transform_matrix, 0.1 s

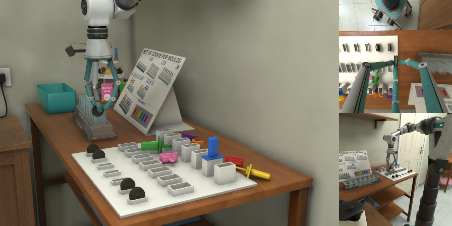R 294 -380 143, 0 0 -100, 100 2 0, 9, tips 0 -9 199, 10 6 200, -10 6 199. Base. Camera -843 -681 419, 97 8 -25, 8 -100 0
matrix: -0.019 1.000 -0.004 0.294 1.000 0.019 0.000 -0.380 0.000 -0.004 -1.000 0.143; gripper: 0.009; thumb: 0.000 -0.009 0.199; index: 0.010 0.006 0.200; middle: -0.010 0.006 0.199
base: 0.000 0.000 0.000

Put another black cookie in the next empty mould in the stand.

matrix: -0.005 1.000 -0.004 0.367 1.000 0.005 0.000 -0.354 0.000 -0.004 -1.000 0.146; gripper: 0.000; thumb: 0.000 0.002 0.195; index: -0.003 -0.005 0.194; middle: 0.003 -0.001 0.194
